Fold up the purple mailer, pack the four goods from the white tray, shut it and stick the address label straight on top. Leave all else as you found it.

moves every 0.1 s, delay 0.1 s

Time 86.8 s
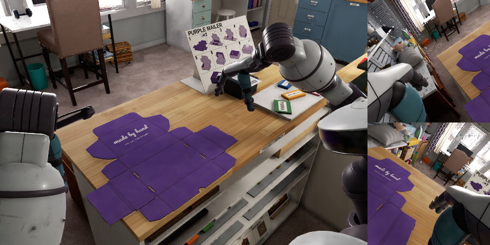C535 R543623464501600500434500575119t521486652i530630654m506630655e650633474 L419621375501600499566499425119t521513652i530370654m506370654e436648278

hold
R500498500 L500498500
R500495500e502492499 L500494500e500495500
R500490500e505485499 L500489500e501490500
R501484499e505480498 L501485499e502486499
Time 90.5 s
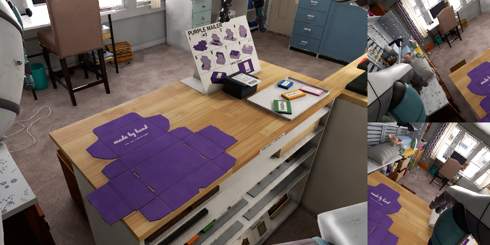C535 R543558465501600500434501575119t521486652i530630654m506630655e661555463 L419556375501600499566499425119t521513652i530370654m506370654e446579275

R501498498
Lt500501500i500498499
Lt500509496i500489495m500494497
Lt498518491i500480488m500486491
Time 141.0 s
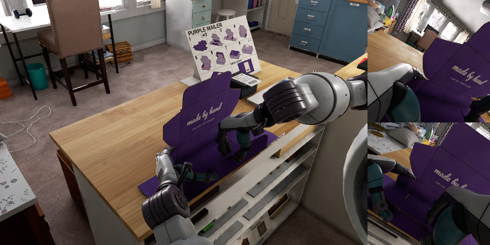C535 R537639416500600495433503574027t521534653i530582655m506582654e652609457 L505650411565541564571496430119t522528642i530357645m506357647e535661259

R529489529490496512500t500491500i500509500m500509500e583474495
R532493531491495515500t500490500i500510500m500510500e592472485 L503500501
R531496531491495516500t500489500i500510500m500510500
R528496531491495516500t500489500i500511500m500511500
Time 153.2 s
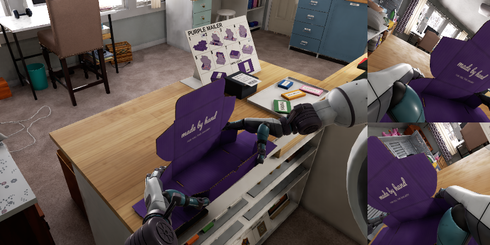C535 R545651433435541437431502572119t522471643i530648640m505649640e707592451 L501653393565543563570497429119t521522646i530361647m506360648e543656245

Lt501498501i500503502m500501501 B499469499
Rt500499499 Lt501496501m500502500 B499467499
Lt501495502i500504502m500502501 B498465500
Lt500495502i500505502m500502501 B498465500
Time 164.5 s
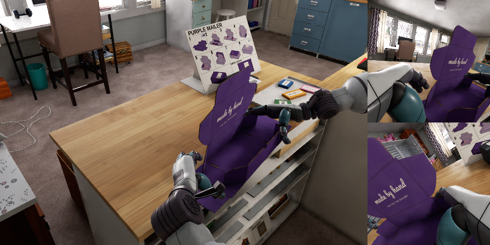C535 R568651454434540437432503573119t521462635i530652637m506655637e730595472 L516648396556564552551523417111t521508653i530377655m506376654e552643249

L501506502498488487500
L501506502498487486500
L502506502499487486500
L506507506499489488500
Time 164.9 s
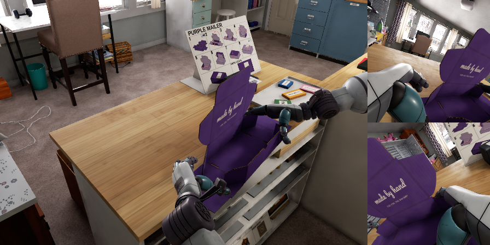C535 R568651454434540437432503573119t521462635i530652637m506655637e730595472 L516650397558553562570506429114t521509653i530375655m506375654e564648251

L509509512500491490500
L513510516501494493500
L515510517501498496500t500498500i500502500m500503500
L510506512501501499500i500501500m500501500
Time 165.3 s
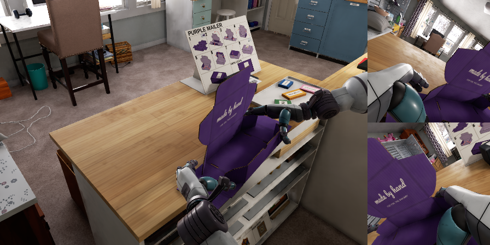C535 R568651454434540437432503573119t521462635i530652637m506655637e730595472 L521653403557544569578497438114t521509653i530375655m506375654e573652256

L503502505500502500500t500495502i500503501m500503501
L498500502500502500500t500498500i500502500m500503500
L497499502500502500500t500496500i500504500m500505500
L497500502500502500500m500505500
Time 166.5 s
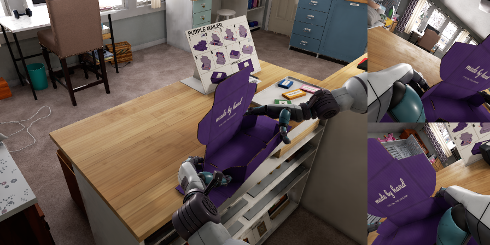C535 R568651454434540437432503573119t521462635i530652637m506655637e730595472 L521654408563544564572497431084t521495653i529390655m506392654e564652260

L499500504500502500500t500501500m500505500e496502506
L500500503m500505500
L501500502m500501500
L502500502t500494500i500503500
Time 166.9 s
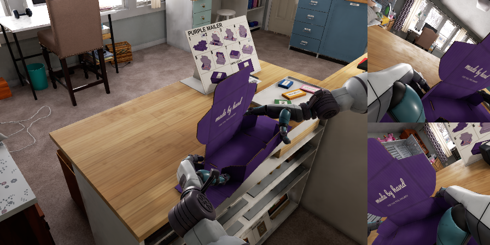C535 R568651454434540437432503573119t521462635i530652637m506655637e730596472 L520654409565544563571497429081t521494653i529388655m506397654e563653261

L503500503t501491500i500505500m500500499
L503500503t500493500m500501500
L503500503t500495500i500505500m500503500
L504500504t500496500i500505500m500503500
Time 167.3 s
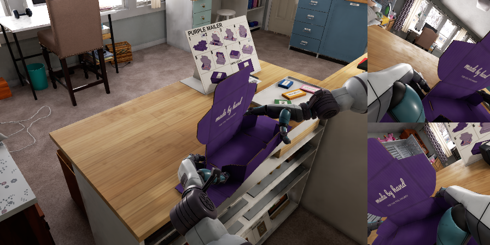C535 R568651454434540437432503573119t521462635i530653637m506655637e730595472 L521654410565544563571497429073t521488653i529392655m506397654e563653262

L505500504t500496500m500503500
L505500505t500495500i501504500m500503500
L506500505t500495500m500503500
L507500506
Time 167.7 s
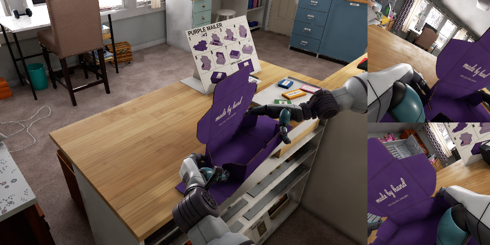C535 R568651454434540437432503573119t521462635i530653637m506655637e730595472 L523654412564544563571497430065t521484653i529396654m506401654e564654263

L508499507t501495500i500505500m500503500
L509500508t501495500i500507500m500503500
L509500508t501494499i500507500m500504500
L507500506t501493499i501508500m500504500
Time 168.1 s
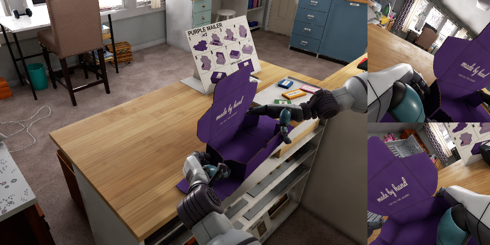C535 R568651454434540437432503573119t521461634i530653637m506655637e730595472 L525654414564544563571497430057t521479653i529398654m506405654e565655265

Lt501492499i501507500m500505500
Lt501492499i501507499m500505499
Lt501492499i500506499m500505499
Lt501494500i500505500m500505500
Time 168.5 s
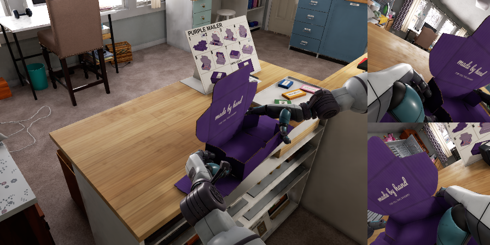C535 R568651454434540437432503573119t521461635i530653637m506655637e730596471 L527654416565544563571497429039t522469652i530409654m506411653e565655266

Lt501495500i500504500m500505500
Lt500495500i500505500m500505500
L505500502500498500500t501490498i500507499m500505499
L512500506500495500500t501491498i500507499
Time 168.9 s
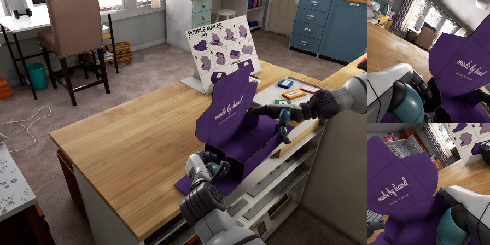C535 R568651454434540437432503573119t521461635i530653637m506655637e730596471 L527654416564544563571497429026t522463652i530415654m506418653e566656266

L515500509t500496499i500503500m500501500
L512500511t499505502i500499501m500498501
L508500510t499515503i500492502m500492502
L505501507t499511502i500496501m500497501
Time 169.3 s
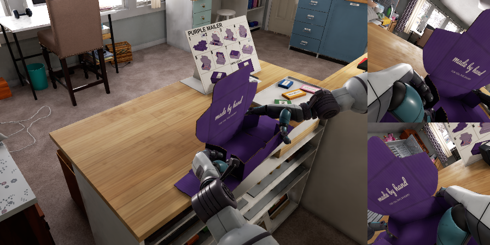C535 R568651454434540437432503573119t521461635i530653637m506655637e730596471 L532654419562544565574497432018t522457651i530420653m506419653e571657268

L504500505500501500500t500512502i500494501m500496501
L503500504t500507501i500497500m500501500
L503500504500501500500t500509501i500494501m500497500
L503500503500501500500t500505500i500497500m500499500
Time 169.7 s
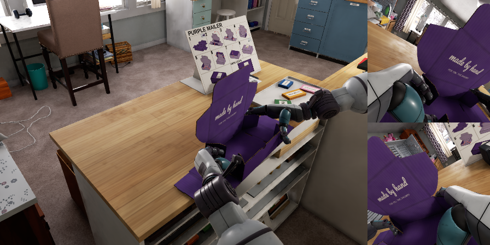C535 R568651454434540437432503573119t521461635i530653637m506655637e730596472 L533654422562544565573497432037t521472653i530413654m506414654e571658271

L503500503t500507500i501495500m500496500
L503500503500501500500t500504500m500499500
L502500503t501506500i501494500m500496500
L502500503500501500500t501509500i500491500m500493500
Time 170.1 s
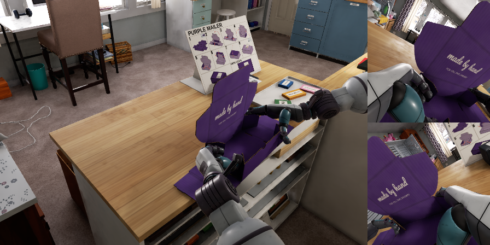C535 R568651454434541437432503573119t521461635i530653637m506655637e730596472 L534654423563544564572497431046t521477653i530409655m506411654e571658271

Lt501512500i500488500m500490500
Lt501514499i500486499m500489500
Lt500513499i500487499m500491500
Lt500504500i500495500m499500500
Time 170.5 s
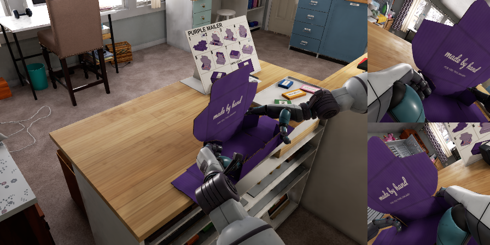C535 R568651454434540437432503573119t521461635i530653637m506655637e730596472 L535654423564544564572497430072t522489653i530395654m506399655e570659272

L497500498t500496501i500505501m500503500
L494500495t500494501i500508501
L492500492t500491500i500509500m500505500e497498495
L492500492t500491500i500509500m500506500e497497495
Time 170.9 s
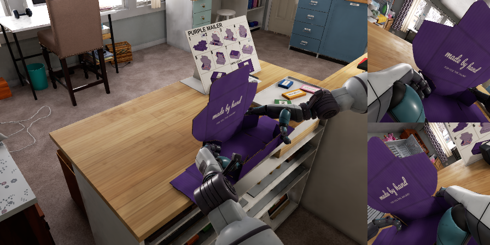C535 R568651454434540437432503573119t521461634i530653637m506655637e730595472 L533654422564544564572497430066t522487654i530399655m506401655e569658271

L492500492t499490500i500510500e496497494
L490500491t499491500i500505500m500505500e494496492
L488502488t500497500i500505500m500505500e494495491
L487500487t500502500i500498500m500499500
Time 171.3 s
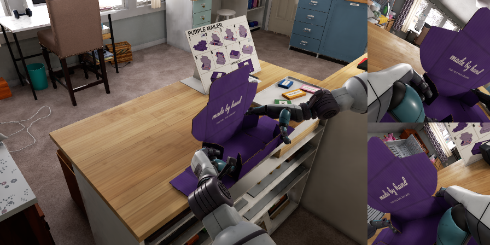C535 R568651454434540437432503573119t521461634i530653637m506655637e730595472 L529654418564544564572497430045t521474654i530409655m506408655e567656267

L485496484499500501500
L482490482497500502500
L486490487498501502500
L493495495
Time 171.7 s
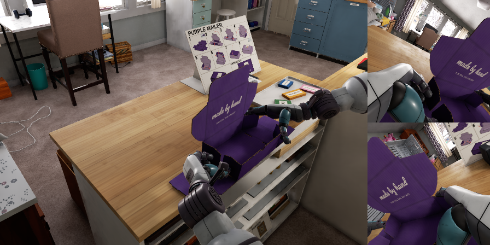C535 R568651454434540437432503573119t521461635i530653637m506655637e730595472 L523652411563546563572497431050t521477654i530407655m506406655e562653262

hold
hold
hold
hold
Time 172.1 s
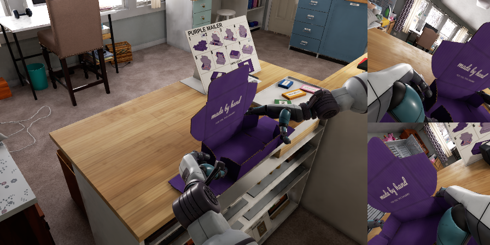C535 R568651454434540437432503573119t521462635i530653637m506655637e730595472 L522651411563547562571497430050t521477654i530407655m506406655e562653262

R499500501 L497497495501504506500
L495494490502508513500t500503500i500496500m500497500
R498500501i500501500 L494492489502510515500t500507500i500493500m500494500
R498500501t500499499i500501499m500501499 L494493489502510514500t500509500i500491500m500491500
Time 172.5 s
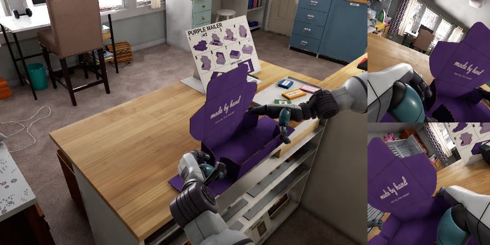C535 R568651454434540437432503573119t521462635i530653637m506655637e730595472 L521650408561553558566507425054t521479654i530405655m506404655e556649258

Ri500501499 L494493489503510514500
R499500502t500498498i500501498m500502498 L494493489503510515500
Ri500501499 L494492489503510515500
L494493489502511514500e485490494
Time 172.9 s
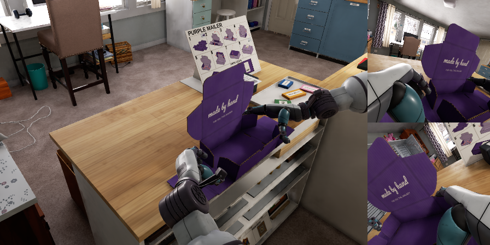C535 R567651455434540437432503573119t521460633i530655635m506657635e729595472 L518647403556565551550523417069t521486654i530397655m506397655e548644254

L495495490502511513500e486491495
L496495490502511513500e485490495
L496496491502512513500
L496497491502513513500
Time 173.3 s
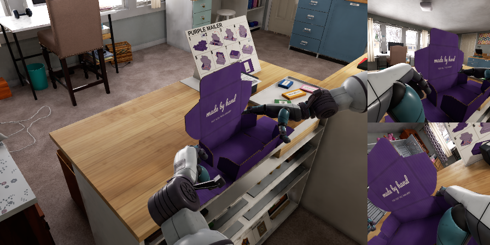C535 R567651455434540437432503573119t521459632i531655635m506658634e729595472 L516645398550574545530534411069t521487654i530397655m506397655e542639252

L497499492502513512500
Rm500499501 L498500493501513512500
L498501494501513511500
Ri499499501 L498501494501514511500
